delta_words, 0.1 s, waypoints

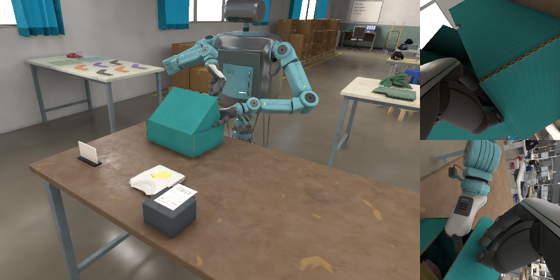R 24 363 1331, -36 82 -46, 79 0 -62, 6, tips 15 36 124, 21 57 125, 4 57 126. L 26 480 1216, -54 27 -79, 82 0 -57, 0, tips 15 -36 124, 22 -49 125, 5 -51 124. Base. Camera 1395, 1 42 91, 100 -3 0

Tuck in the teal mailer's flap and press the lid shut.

R left 3 down 17 near 4 tipnear 5 tipleft 4 open 1t500500500i500502501m500500500 L up 1t501488496i498510496m499502499 B500500500
